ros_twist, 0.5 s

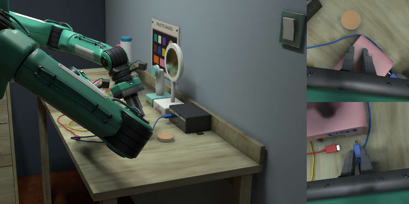R 431 -50 40, 51 -3 -86, -6 -100 0, 13. L 560 -43 77, 24 -44 -86, -89 -46 -1, 16. Base. Camera -63 -1341 578, 44 85 -30, 89 -46 2

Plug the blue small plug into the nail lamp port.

right_twist: {linear: {x: 0.037, y: -0.006, z: -0.003}, angular: {x: 0.01, y: -0.01, z: 0.00}}
right_gripper: {position: 0.000}
left_twist: {linear: {x: 0.000, y: 0.000, z: 0.000}, angular: {x: 0.00, y: 0.00, z: 0.00}}
left_gripper: {position: 0.016}
cmd_vel: {linear: {x: 0.000, y: 0.000}, angular: {z: 0.000}}
